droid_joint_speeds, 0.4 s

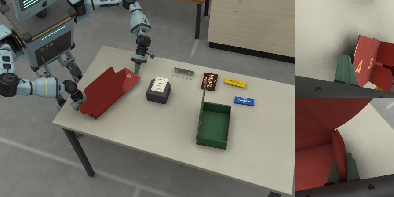R joints 122 27 -119 101 -120 52 87, 575 -106 27, 45 11 -89, 5 -99 -10, 9. L joints 109 66 -106 95 -53 37 12, 535 291 29, 27 -64 -72, 4 -74 67, 0. Torso joints 404. Base. Camera 1632 -472 1445, -49 37 -78, 68 73 -7

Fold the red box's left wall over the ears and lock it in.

[0.00, 0.00, 0.00, 0.00, 0.00, 0.00, 0.00, 1.00, 0.00, -0.05, -0.01, 0.02, -0.05, -0.05, 0.07, 1.00, 0.000, 0.000, 0.000, 0.000]
